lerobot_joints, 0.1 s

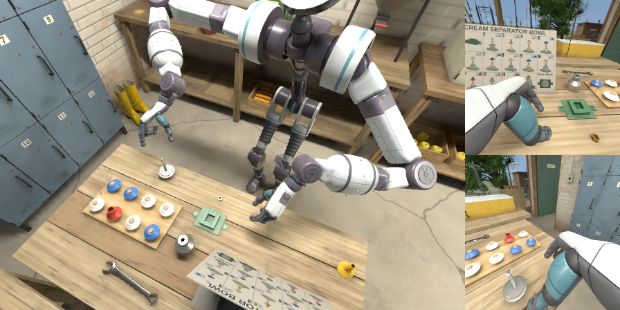R joints -27 101 28 133 28 -54 131, 615 -355 129, 33 39 -86, 74 -67 -1, 68, tips 22 -2 153, 21 118 155, 8 54 93. L joints 43 55 -35 132 25 -65 92, 621 166 81, 22 -53 -82, -93 -37 0, 23, tips 21 -28 153, 22 -88 155, 9 -55 93. Torso joints 473. Base. Camera 975 289 899, -51 -34 -79, -57 82 2
{"right_j1.pos": -27.2, "right_j2.pos": 100.6, "right_j3.pos": 28.3, "right_j4.pos": 133.2, "right_j5.pos": 28.0, "right_j6.pos": -53.7, "right_j7.pos": 130.7, "right_grip.pos": 57, "right_thumb_x.pos": 21.5, "right_thumb_y.pos": -2.1, "right_thumb_z.pos": 153.2, "right_index_x.pos": 21.3, "right_index_y.pos": 118.4, "right_index_z.pos": 154.8, "right_middle_x.pos": 8.2, "right_middle_y.pos": 54.3, "right_middle_z.pos": 92.9, "left_j1.pos": 42.5, "left_j2.pos": 55.5, "left_j3.pos": -35.4, "left_j4.pos": 132.2, "left_j5.pos": 25.1, "left_j6.pos": -64.9, "left_j7.pos": 92.4, "left_grip.pos": 19, "left_thumb_x.pos": 21.2, "left_thumb_y.pos": -27.8, "left_thumb_z.pos": 153.2, "left_index_x.pos": 22.1, "left_index_y.pos": -87.7, "left_index_z.pos": 155.0, "left_middle_x.pos": 8.9, "left_middle_y.pos": -54.5, "left_middle_z.pos": 92.8, "t1.pos": 472.6, "forward.pos": 0.0, "left.pos": 0.0, "turn_left.pos": 0.0}

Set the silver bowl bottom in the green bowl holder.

{"right_j1.pos": -30.2, "right_j2.pos": 102.6, "right_j3.pos": 28.4, "right_j4.pos": 132.6, "right_j5.pos": 23.6, "right_j6.pos": -50.5, "right_j7.pos": 133.4, "right_grip.pos": 57, "right_thumb_x.pos": 21.2, "right_thumb_y.pos": -2.2, "right_thumb_z.pos": 153.0, "right_index_x.pos": 21.1, "right_index_y.pos": 118.7, "right_index_z.pos": 154.6, "right_middle_x.pos": 8.2, "right_middle_y.pos": 54.3, "right_middle_z.pos": 92.3, "left_j1.pos": 42.5, "left_j2.pos": 55.5, "left_j3.pos": -35.4, "left_j4.pos": 132.3, "left_j5.pos": 25.2, "left_j6.pos": -64.8, "left_j7.pos": 92.4, "left_grip.pos": 19, "left_thumb_x.pos": 21.5, "left_thumb_y.pos": -28.4, "left_thumb_z.pos": 153.2, "left_index_x.pos": 21.7, "left_index_y.pos": -88.0, "left_index_z.pos": 154.9, "left_middle_x.pos": 8.3, "left_middle_y.pos": -54.5, "left_middle_z.pos": 92.9, "t1.pos": 472.6, "forward.pos": 0.0, "left.pos": 0.1, "turn_left.pos": 0.0}
